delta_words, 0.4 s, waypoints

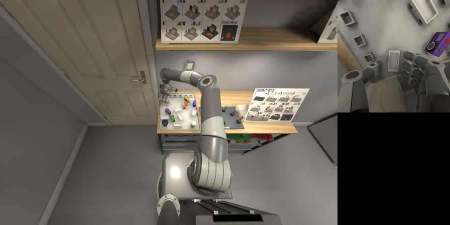R -20 842 711, -1 100 -4, -36 -4 -93, 51, tips 0 -41 176, 30 33 178, 0 33 178, -30 33 178. Base. Camera 896, 0 84 55, 100 0 0

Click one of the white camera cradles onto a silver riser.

R right 1 down 19 tipaway 0 close 7t500506500i500500501m500500501r500500501 B500500500
